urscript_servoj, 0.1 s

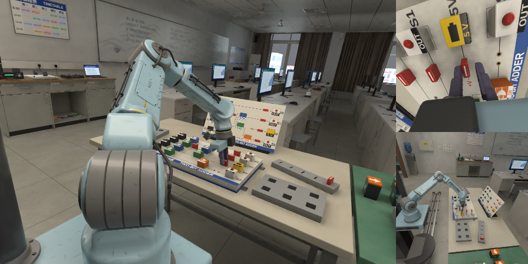R joints -46 60 -55 97 30 59 49, 594 77 54, 1 -19 -98, -100 0 -1, 23. Torso joints 506. Base. Camera -128 -248 415, 80 52 -31, 56 -83 7
servoj([-0.7953, 1.0396, -0.9600, 1.6957, 0.5321, 1.0264, 0.8599])
rq_move(173)
set_torso([0.506])
set_base([0.000, 0.000, 0.0000])

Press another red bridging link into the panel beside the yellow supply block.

servoj([-0.7971, 1.0368, -0.9600, 1.6995, 0.5335, 1.0249, 0.8593])
rq_move(159)
